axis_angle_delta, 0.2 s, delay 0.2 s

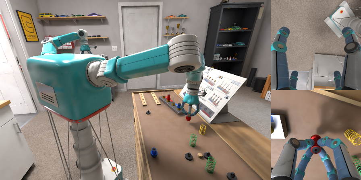R 314 -587 931, -1 0 -100, -99 -15 1, 14, tips 0 -14 122, 14 0 122, 0 14 122, -14 0 122. L 368 328 1179, -1 0 -100, 0 -100 0, 126, tips 0 73 123, 73 0 123, 0 -73 123, -73 0 123. Base. Camera -344 -677 1327, 77 52 -37, 55 -83 -4

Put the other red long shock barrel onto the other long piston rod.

right position: 3.9 4.3 6.1; rotation: 0.01 0.00 1.00 38.8; gripper: 0.0; thumb: 0.0 1.0 -0.5; index: -1.6 0.0 -0.9; middle: 0.0 -1.5 -0.8; ring: 1.6 0.0 -0.9
left position: 0.0 0.0 0.0
base: 0.0 0.0 0.0
